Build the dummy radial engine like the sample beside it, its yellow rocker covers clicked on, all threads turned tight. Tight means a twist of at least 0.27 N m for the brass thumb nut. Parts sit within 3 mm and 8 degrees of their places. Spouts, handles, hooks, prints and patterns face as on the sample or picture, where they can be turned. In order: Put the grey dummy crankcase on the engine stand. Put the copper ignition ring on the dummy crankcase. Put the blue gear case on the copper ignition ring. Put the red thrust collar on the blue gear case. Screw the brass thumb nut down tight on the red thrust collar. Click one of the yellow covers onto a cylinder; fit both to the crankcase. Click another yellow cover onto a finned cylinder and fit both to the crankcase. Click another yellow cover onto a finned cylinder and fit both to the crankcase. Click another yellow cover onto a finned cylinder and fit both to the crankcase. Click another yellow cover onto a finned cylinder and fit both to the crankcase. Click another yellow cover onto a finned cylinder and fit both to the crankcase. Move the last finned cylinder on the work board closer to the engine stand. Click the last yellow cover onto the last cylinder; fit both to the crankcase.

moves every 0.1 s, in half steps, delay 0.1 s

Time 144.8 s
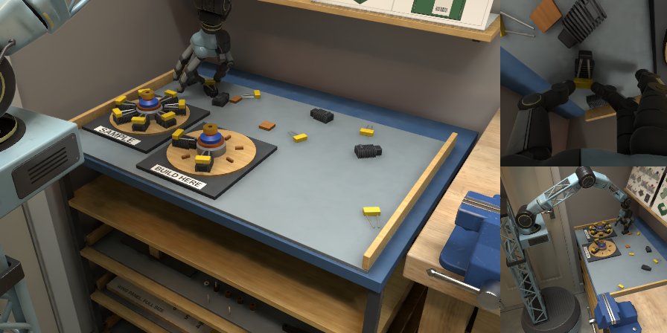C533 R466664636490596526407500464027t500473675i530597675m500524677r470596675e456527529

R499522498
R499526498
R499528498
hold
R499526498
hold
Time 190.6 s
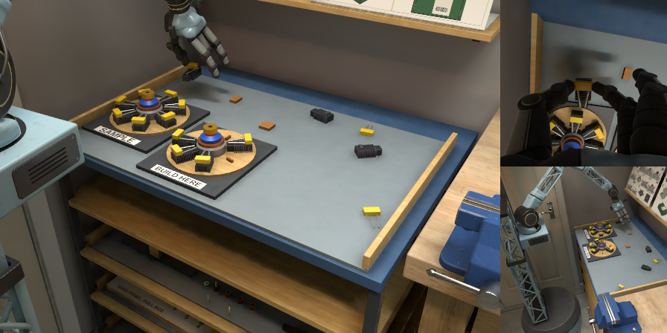C533 R456648623511596525592500460030t500472676i530594677m500525678r470594676e403499535

R521498390498464501500t500514495
R521500390498464501500e565456436
R522500387498464501500e550462443
R521502386499464503500e543466447
R523502386499464503500e539472449
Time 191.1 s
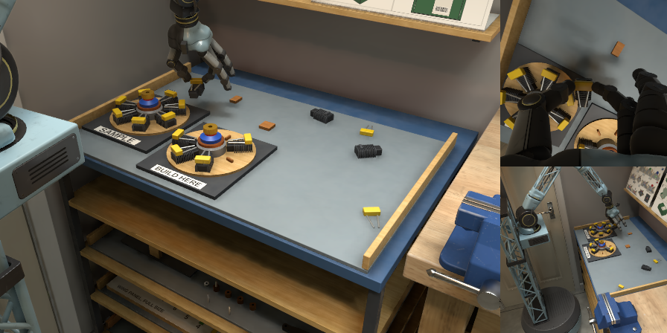C533 R461647594503596527600499491029t500472676i530594677m500525677r470594676e419488518

R524502388498464501500e534476452
R522502392498464501500e539478449
R518502401498466501500
R517502411498470501500
R512502435498478501500
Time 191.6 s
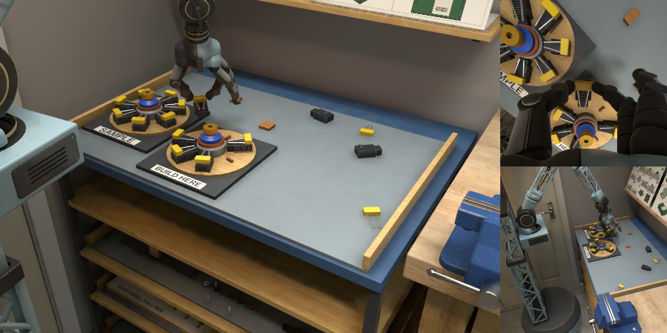C533 R466648567494596527598500522029t500472676i530594677m500525677r470594676e430482504

R506502459498488501500
R503502482498494501500
Rt500511496m500485495
Rt500506498i500499500m500491498r500499501
Rm500492498r500500501
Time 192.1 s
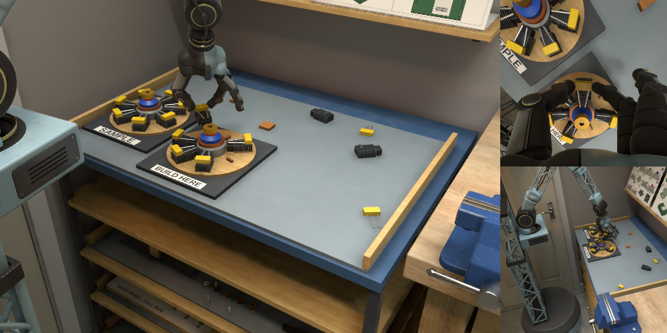C533 R467648559492596525595500530030t500472676i530594677m500525677r470594676e432481501

hold
Ri500501499m500491497
hold
hold
R500518500499502503500
R502536499
